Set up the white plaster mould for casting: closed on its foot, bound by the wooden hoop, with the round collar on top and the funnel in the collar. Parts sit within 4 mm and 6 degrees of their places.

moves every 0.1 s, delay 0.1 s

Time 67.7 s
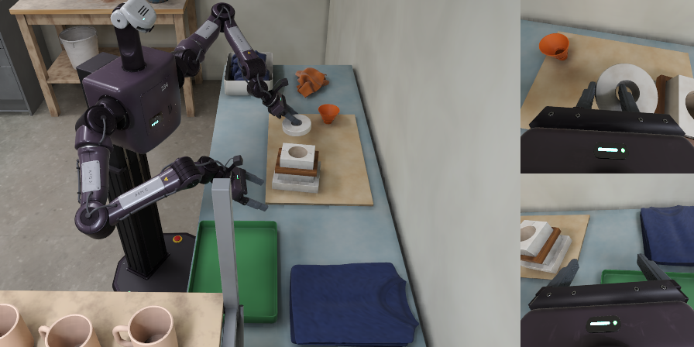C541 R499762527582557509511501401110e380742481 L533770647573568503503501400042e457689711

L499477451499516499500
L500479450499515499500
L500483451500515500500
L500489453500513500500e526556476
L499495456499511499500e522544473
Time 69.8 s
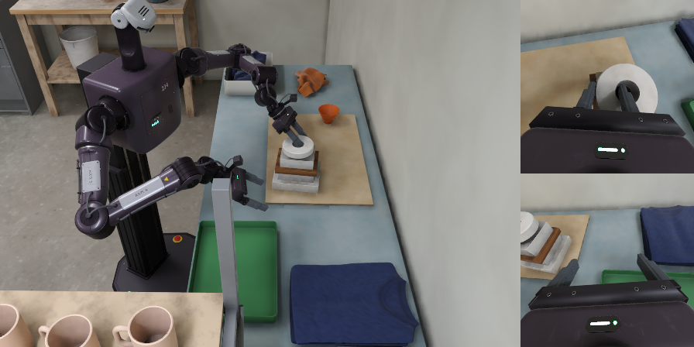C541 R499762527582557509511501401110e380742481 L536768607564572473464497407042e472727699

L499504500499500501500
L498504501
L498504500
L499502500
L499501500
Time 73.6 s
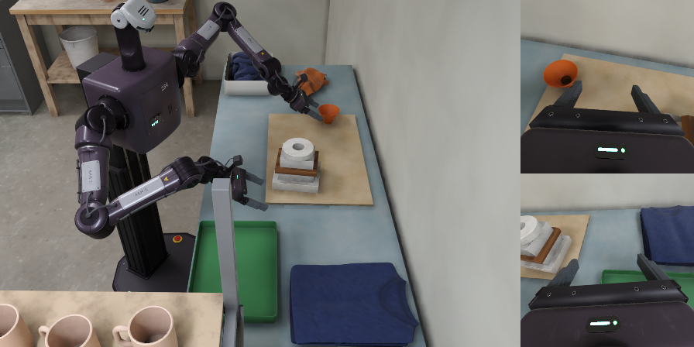C541 R499762527582557509511501401110e380742481 L557773666580560507510498400092e458688710

L517512546501489496500
L516513545502490496500
L513514539502492497500
L510514532501494497500
L506512520501496498500
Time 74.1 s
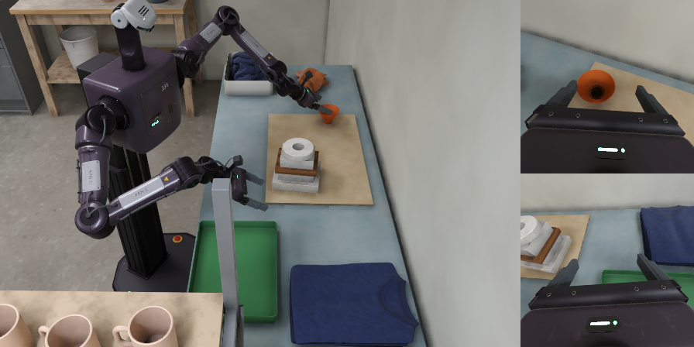C541 R499762527582557509511501401110e380742481 L566781691580554524528500404110e460693710

L503508510
L500503503500499500500
L498500500
hold
hold
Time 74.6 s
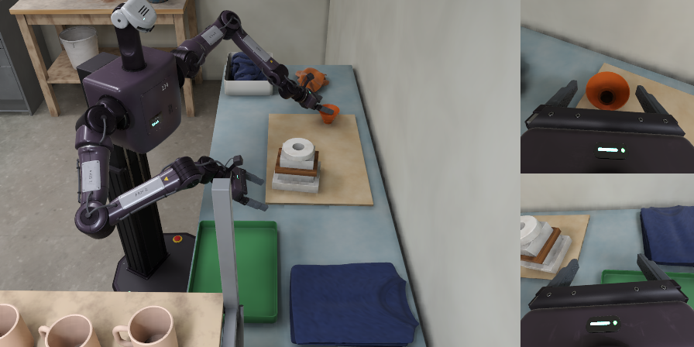C541 R499762527582557509511501401110e379742481 L568785697580553527532500405110e461697710

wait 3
L499498499
hold
L498498499
hold
hold
L503504500
L507509501
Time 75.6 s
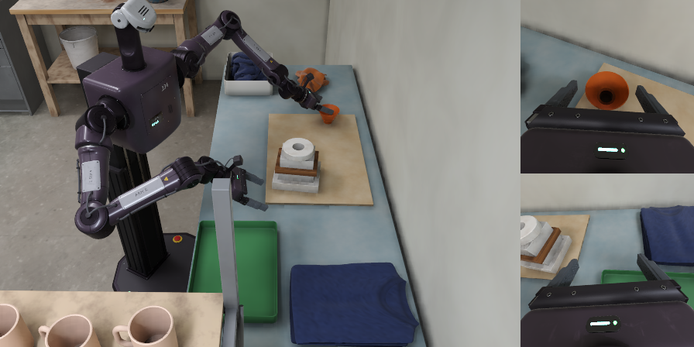C541 R499762527582557509511501401110e380742481 L568785697580553527532500405110e461697710

L510515503500500499500
L511516504
L509513502
L505506501
L501502500
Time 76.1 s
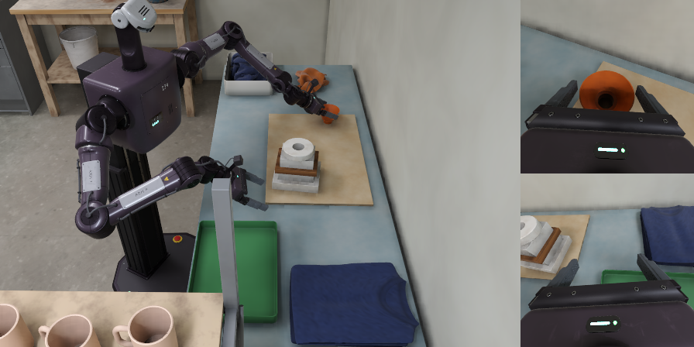C541 R500762527582557509511501401110e380742481 L574793699580553527532500405110e463708710

hold
hold
L499498500500500500479
hold
hold
hold
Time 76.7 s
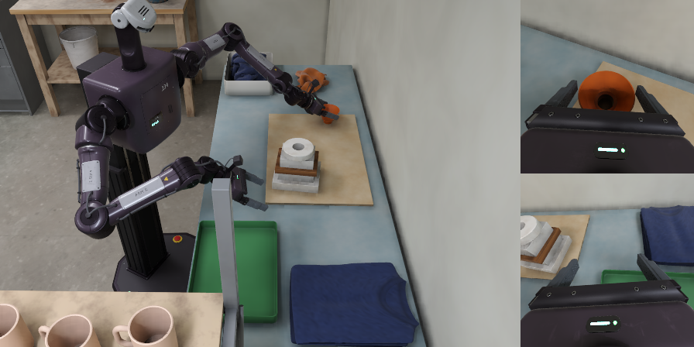C541 R499762527582557509511501401110e379742481 L575793699580553527532500405110e463709709

hold
hold
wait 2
L498493499
L497486498500501500500
L495477492500503500500
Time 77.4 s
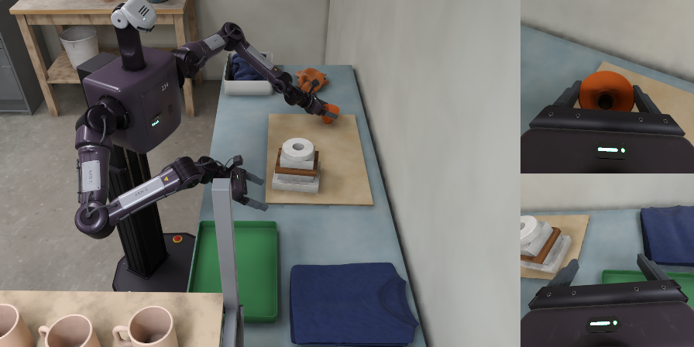C541 R499762527582557509511501401110e379742481 L575793699580553527532500405093e463708710

L492470483500505501500
L488467473500506502500
L484468464499507502500
L482472458499509502500
L481476456500509502500
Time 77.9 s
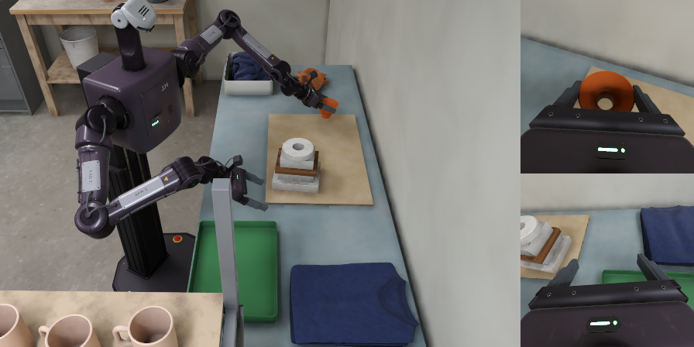C541 R499762527582557509511501401110e379742481 L570778687581555519523500403093e460695710

L480478455500509502500
L479480454500510502500
L479482453500510503500
L479482452500510503500
L479482452499511502500
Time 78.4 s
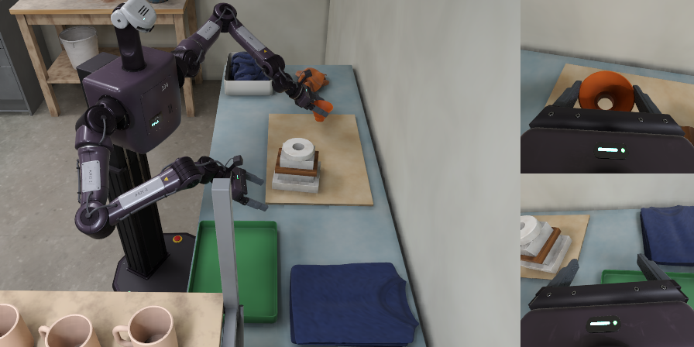C541 R499762527582557509511501401110e380742481 L561767662581558504505500400093e458690710

L479483453500511502500
L479483454500510503500
L479483454500510503500
L479483453500510502500
L478484453501509502500e525561482
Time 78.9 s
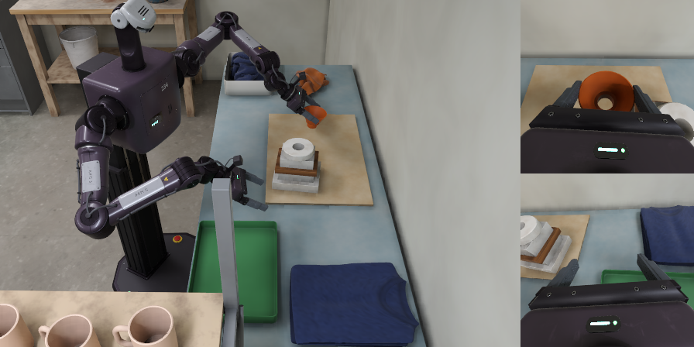C541 R499762527582557509511501401110e380742481 L551758635577562488485500401093e461699710

L478485454501508502500e530563469
L478485453501509502500e532549461
L479488454501508502500e532527461
L480491457501507502500e530509462
L483497466501505501500e522502471
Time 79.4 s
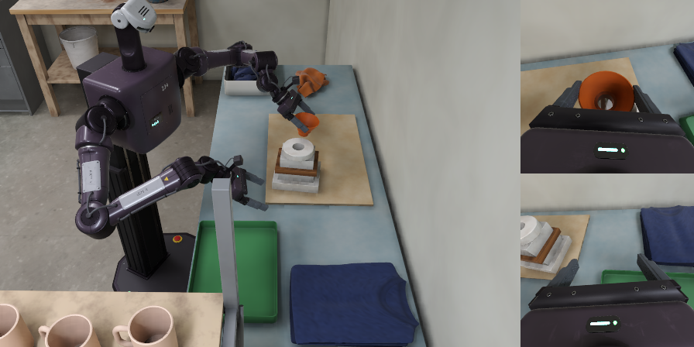C541 R500762527582557509511501401110e380742481 L541750610572565476469500405093e477724696

L487503475500503501500e514499480
L492506485e508498490
L496506494499501500500e502498497
L498503499500501500500e500499501
L498500500
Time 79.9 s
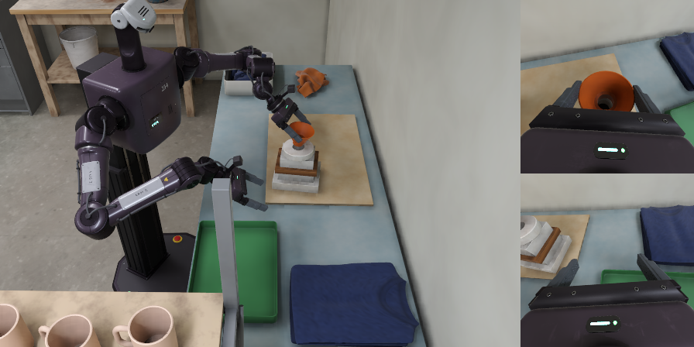C541 R499762527582557509511501401110e380742481 L536752597570566473464500407093e484724687

L498499500
hold
hold
hold
L499500501
L500502501
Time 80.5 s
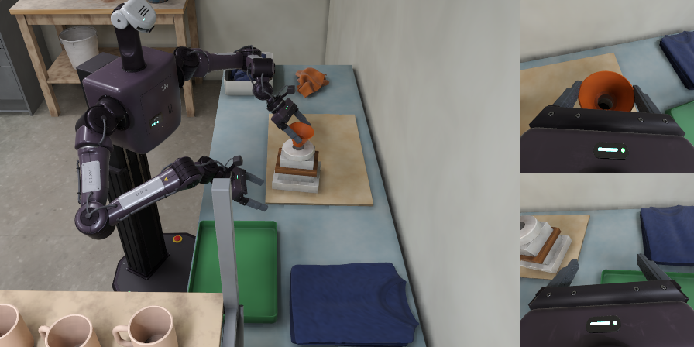C541 R499762527582557509511501401110e380742481 L536752597569567473463500407093e484723687

L500504501
L500505501e499497504
L499505501
L499504500
L500503499
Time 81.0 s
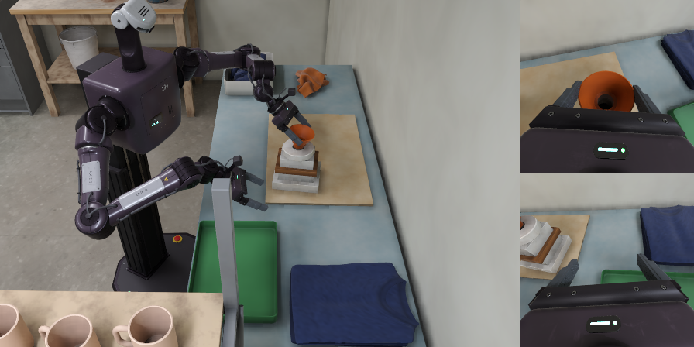C541 R499762527582557509511501401110e380742481 L536755598569567473463500407093e483723689

L500502499499501499500
L498502500498501497500
L496501501497500494500
L495501501497500494500
L496501501498500494500
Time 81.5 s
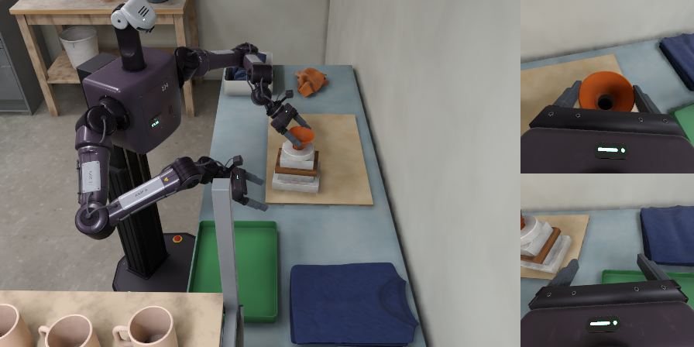C541 R499762527582557510511501401110e380742481 L536756597573562470463499407093e480723692

L496501502498500494500
L496502501498500495500
L496503501498500496500
L497503501498500496500
L498503501
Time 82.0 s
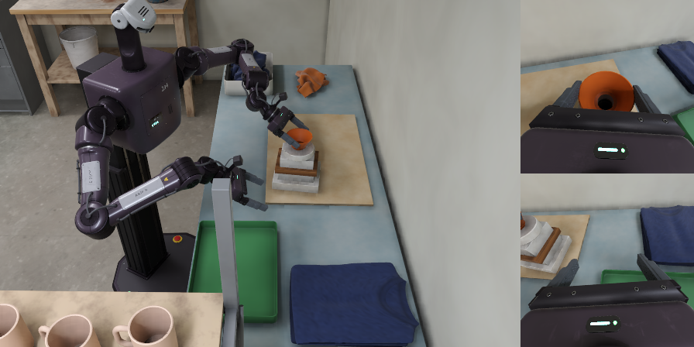C541 R499762527582557510511501401110e380742481 L535758598578554469463500407093e475721698

L498504501
hold
hold
L499500500500500500517
hold
hold
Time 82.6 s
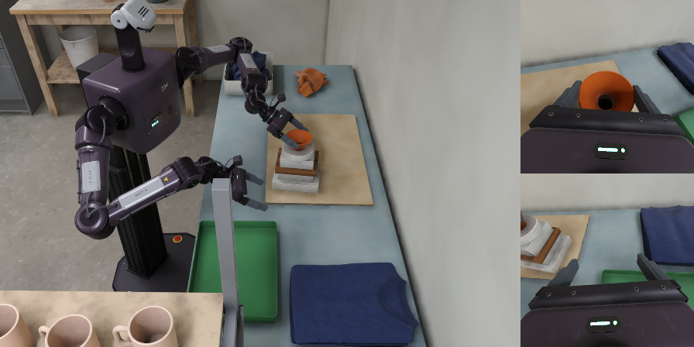C541 R499762527582557509511501401110e380742481 L535759598579552468463500407093e474720700

hold
hold
hold
L498498500
L497494500
L496487500
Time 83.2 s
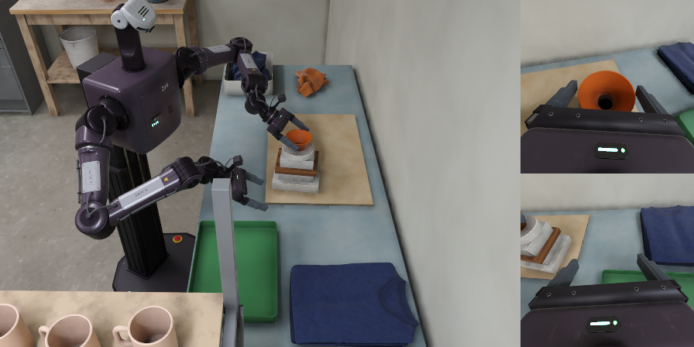C541 R499762527582557510511501401110e380742481 L535760598579552468463500407110e474720700

L493477497
L491470495
L491476494
L492487492e515505480
L492492491e514502480
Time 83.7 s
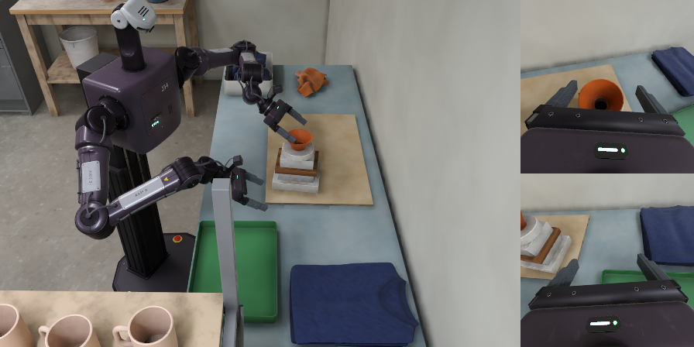C541 R499762527582557509511501401110e380742481 L531749596579552468463500407110e479722694

L492493491e514501480
L491493491e513499479
L491492491e514491480
L491492490e515475483
L491493490e514461485
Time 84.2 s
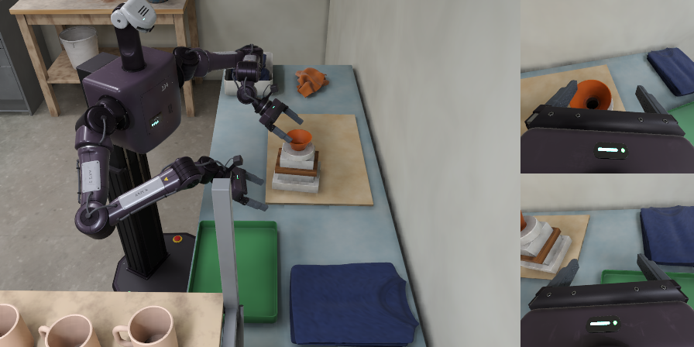C541 R499762527582557509511501401110e380742481 L528746592579552468463500407110e486720685

L490494489e512454484
Re502501500 L490494489e508455482
L489494488e506458479
L490495489e503461479
L490494488e502465477
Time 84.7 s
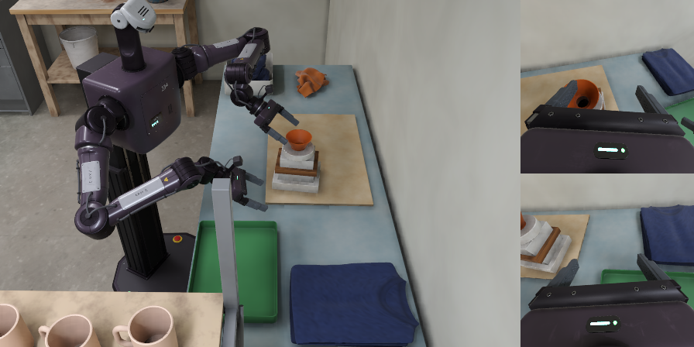C541 R499762527581557509511501401110e380742481 L523742585579552468463500407110e492697675

L487494485e500464471
L484492481e497460463
L486492482e495466467
L490495487e495479478
L494498494e497490488
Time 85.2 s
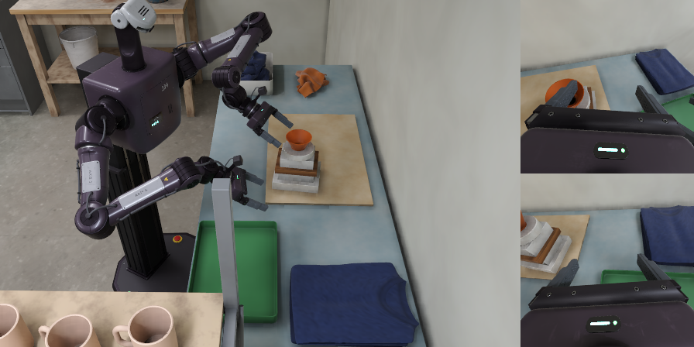C541 R499762527582557509511501401110e380742481 L518739577579552468463500407110e492677659

hold
hold
hold
hold
hold
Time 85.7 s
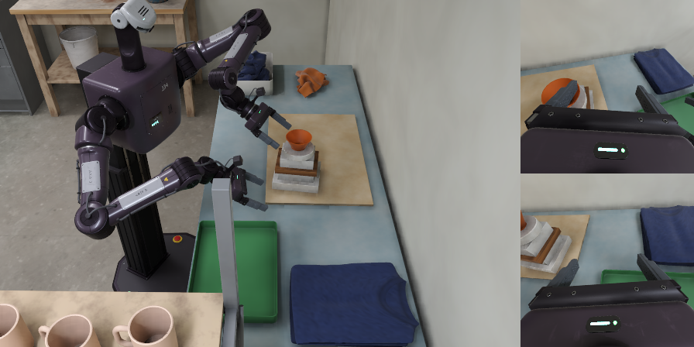C541 R499762527582557510511501401110e380742481 L516738574579552468463500407110e491674656

hold
L498499502
hold
hold
hold
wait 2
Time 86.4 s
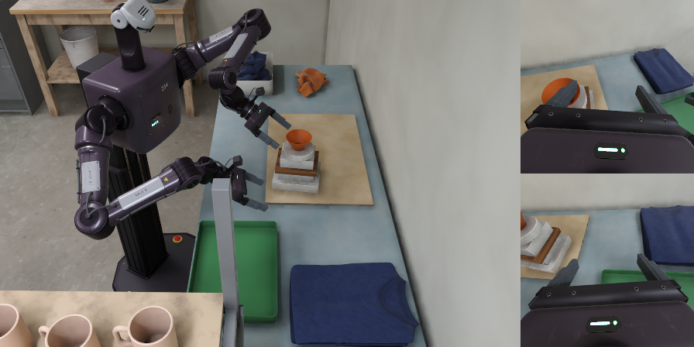C541 R499762527582557510511501401110e380742481 L516738574579552468463500407110e491674656

hold
L499500501
hold
hold
hold
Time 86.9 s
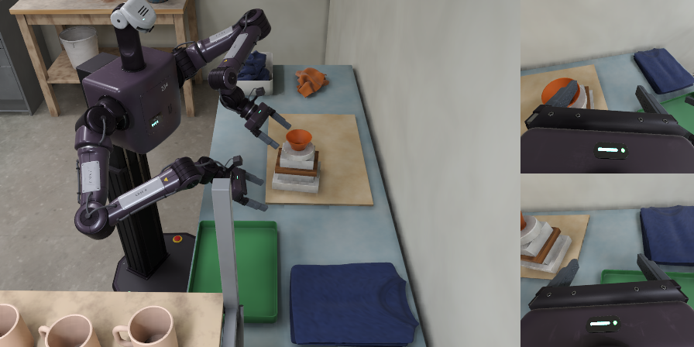C541 R499762527582557510511501401110e380742481 L516739574579552468463500407110e491674656

done
